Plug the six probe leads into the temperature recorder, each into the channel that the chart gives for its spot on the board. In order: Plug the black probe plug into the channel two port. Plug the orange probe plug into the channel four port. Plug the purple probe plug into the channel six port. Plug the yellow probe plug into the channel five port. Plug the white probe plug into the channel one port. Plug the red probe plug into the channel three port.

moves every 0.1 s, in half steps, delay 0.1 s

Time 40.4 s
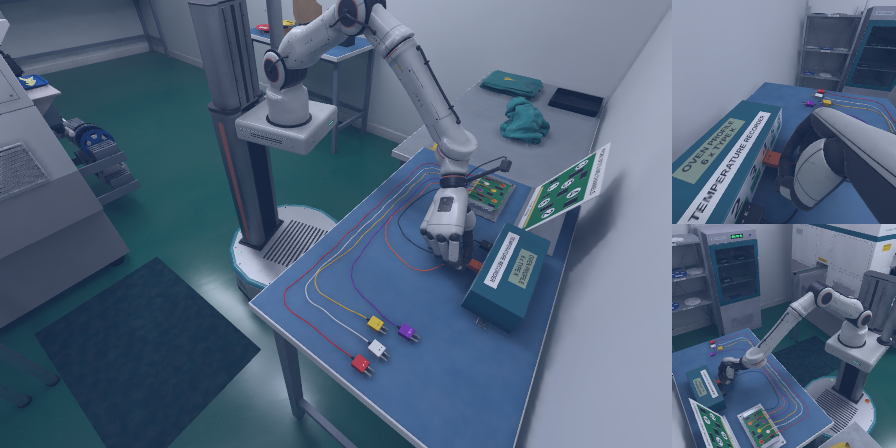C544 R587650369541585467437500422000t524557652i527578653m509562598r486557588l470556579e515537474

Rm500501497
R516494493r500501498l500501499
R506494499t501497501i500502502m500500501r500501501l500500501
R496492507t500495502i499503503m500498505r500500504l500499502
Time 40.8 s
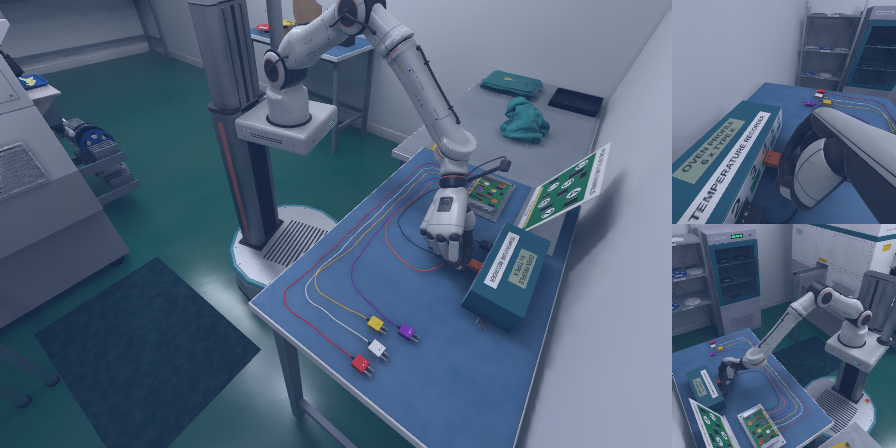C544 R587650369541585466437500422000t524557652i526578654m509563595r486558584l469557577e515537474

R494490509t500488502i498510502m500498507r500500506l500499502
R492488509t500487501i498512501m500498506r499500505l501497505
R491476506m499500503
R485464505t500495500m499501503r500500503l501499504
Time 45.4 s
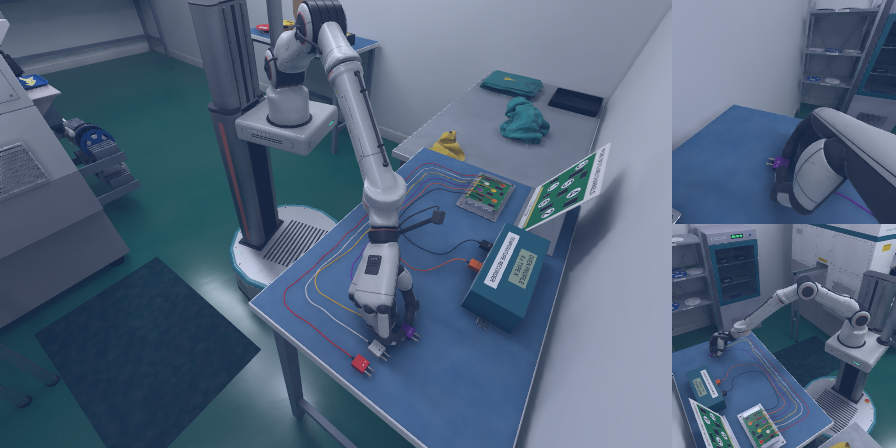C544 R542652325545583469443500418007t524546655i525586658m509562605r486557594l469555584e492543452

Rt501506497i501494496m500499495r500500496l501501496
Rt501507497r500500496
Rt501508497i501493497m500500495r500500496l501501496
R500494502t500506498i500495498m500500495r500500496l501501496
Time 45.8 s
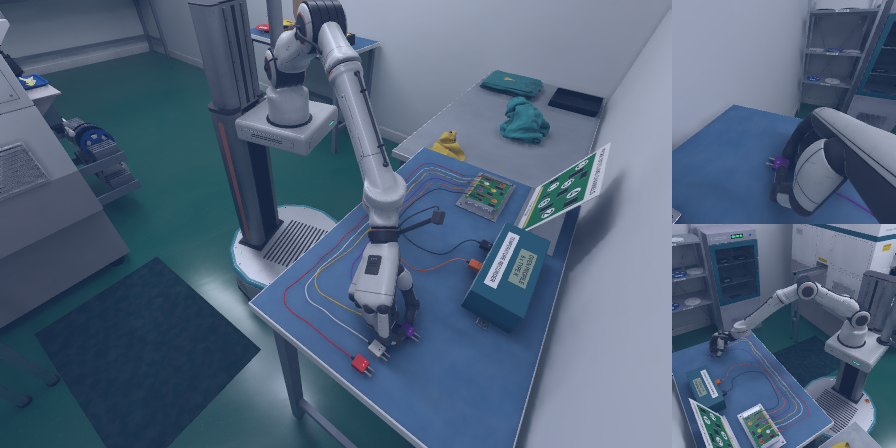C544 R542652325545584469443500418007t525545654i525585656m509561602r486557591l470556582e492543452

R501490504r500501496
R505478507m500500496r500501496l500501497
R506468511t500504499i500497499m500500496r500501496l500501497
R512462519m500501497r500501496l500501497
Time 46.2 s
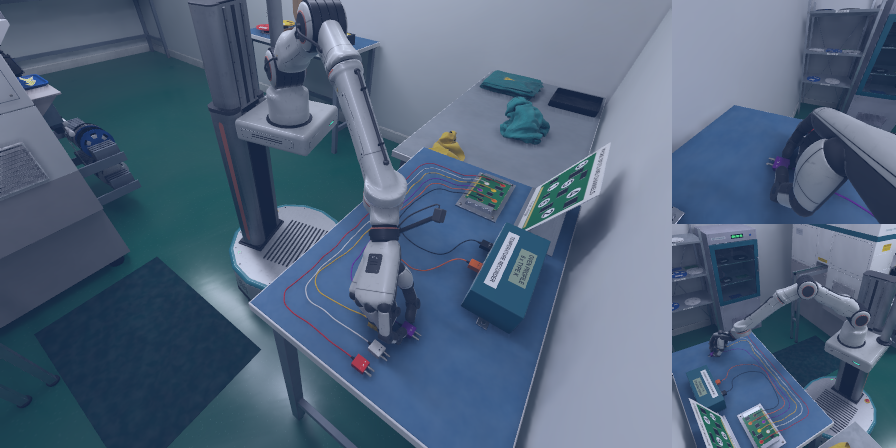C544 R542650326545583469443500418007t524545655i525586657m509561596r486558586l470557577e492542453

R520462529m500502498
R534466544r500502498
R543474556500502500500t501504498r499501500
R552484566i501495498r499501499
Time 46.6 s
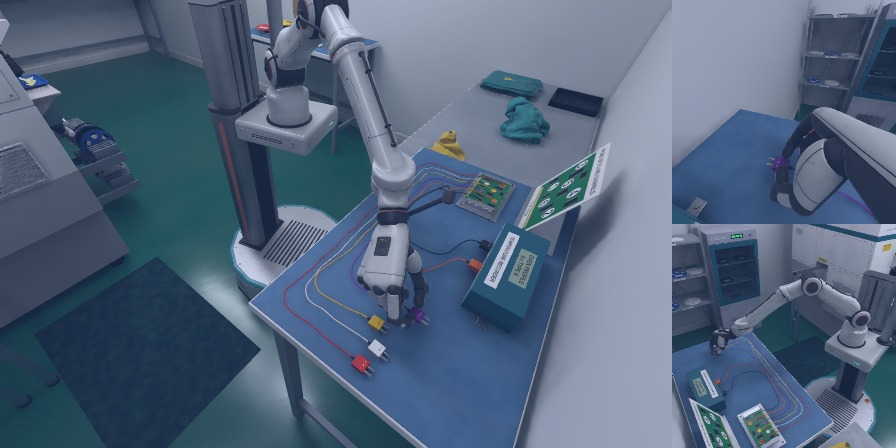C544 R547643332545583468443500418008t524546655i525586657m509563592r486559582l469558574e493535458

R558492574500502498500t501505498m500501498r499501499l500501499
R558498574500502498500t500506497i501494497r500501498
R555500567500502500500t500507497i501493497r500501498
R550504555500502500500t500508497m500500499l500500499
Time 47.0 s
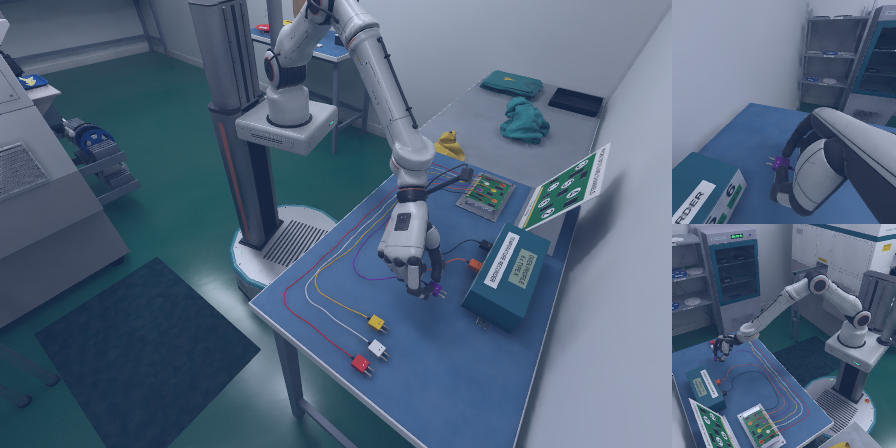C544 R559641346545583467441500419008t525546655i525586657m509564591r485560581l469559573e499530466

R544514542r500501499
R534522523500502498500m500500499
R525524507t501507497
R514520501t501506497
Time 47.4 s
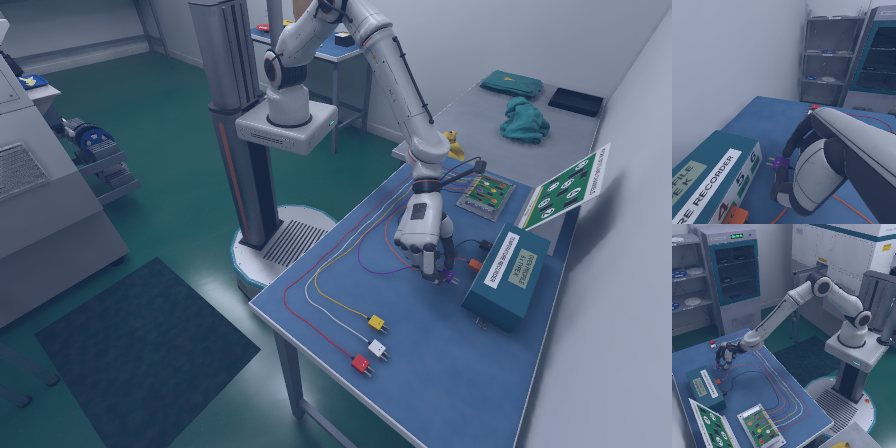C544 R569644355545582466439500421008t524546655i525586657m509564590r486561580l468559572e504531469

R508512500t501504498i501496498
R502506500m500500501r500500501l501500501
Rt500503498m500499502
Rr500499502l501499502
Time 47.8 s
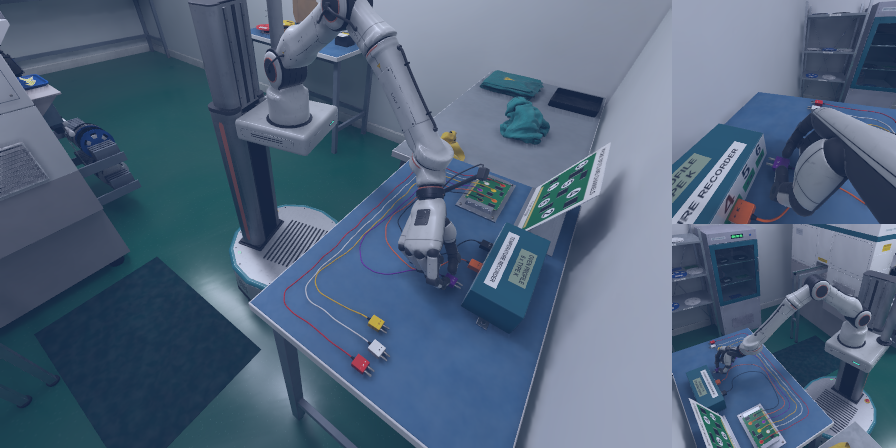C544 R571647355545582466439500421008t525546655i525586657m509564589r486561580l468559572e506534468

Rm500499502
hold
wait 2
R498498500
hold
